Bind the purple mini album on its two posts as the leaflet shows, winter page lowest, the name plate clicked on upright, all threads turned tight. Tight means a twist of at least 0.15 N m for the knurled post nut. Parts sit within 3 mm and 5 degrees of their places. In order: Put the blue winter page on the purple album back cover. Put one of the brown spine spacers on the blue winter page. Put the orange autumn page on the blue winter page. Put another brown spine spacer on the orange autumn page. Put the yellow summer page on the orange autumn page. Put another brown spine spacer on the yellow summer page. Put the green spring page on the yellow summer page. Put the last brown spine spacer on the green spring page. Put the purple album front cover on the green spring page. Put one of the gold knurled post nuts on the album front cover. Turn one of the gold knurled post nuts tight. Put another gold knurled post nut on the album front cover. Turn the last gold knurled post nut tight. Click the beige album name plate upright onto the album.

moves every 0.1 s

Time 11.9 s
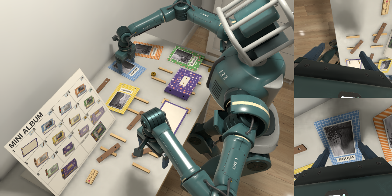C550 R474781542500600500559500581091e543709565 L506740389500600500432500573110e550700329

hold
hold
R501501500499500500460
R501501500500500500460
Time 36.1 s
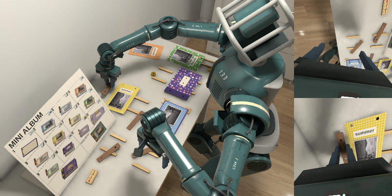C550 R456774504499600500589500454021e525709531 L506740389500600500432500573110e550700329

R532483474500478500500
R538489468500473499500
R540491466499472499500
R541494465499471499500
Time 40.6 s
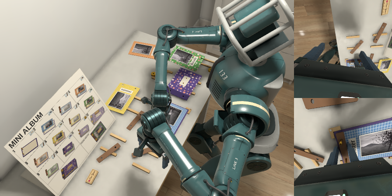C550 R514781443500600499549501587030e523709515 L506740389500600500432500573110e550700329

R500481503
R499476510500499500540
R498476523500499500540
R496481537500498500540
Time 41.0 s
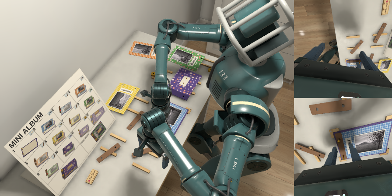C550 R513772447499600499548501588042e523704521 L506740388500600500432500573110e550700329

R495487549500498500540
R494492556500497499540
R494494559500497499500
R494495558501497500500
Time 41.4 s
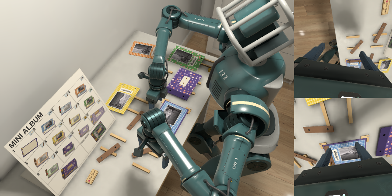C550 R511767467500600498545502589074e529701542 L506740389500600500432500573110e550700329

R494495559501497500500
R494496557501497500500e527496543
R494497558501498499500e530496541
R494498558501497499500e532498538
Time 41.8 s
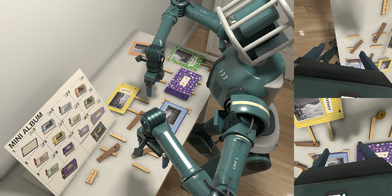C550 R508765494500600499541501591091e540699562 L506740389500600500432500573110e550700329

R494499559501497500500e533499534
R494499559501497500500
R494500558
R494502558501498500500
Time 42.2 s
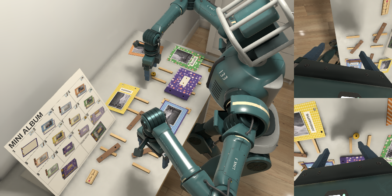C550 R506765516500600499537501593091e555700575 L506740389500600500432500573110e550700329

R495503558501497500500
R494504559500497500500
R494505558500497500500
R494505558501497500500e520503510
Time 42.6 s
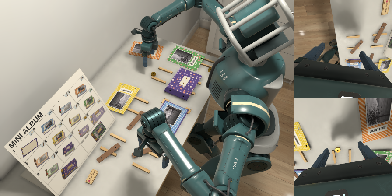C550 R503766544500600499533501594091e567703583 L506740389500600500432500573110e550700329

R495506558501497500500e518501508
R495506556501497500500e512500505
R494506556501497500500
R495505547
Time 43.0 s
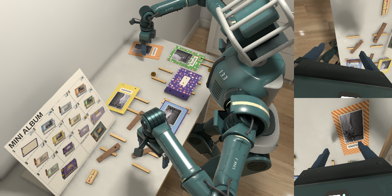C550 R500769568500600499529501596091e572703585 L506740389500600500432500573110e550700329

R497504534501499500500
R498502519
R499501508
hold
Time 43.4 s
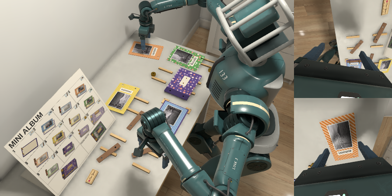C550 R499770578500600500528500596091e573704586 L506740388500600500432500573110e550700329

hold
hold
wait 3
R500505499
R499511498
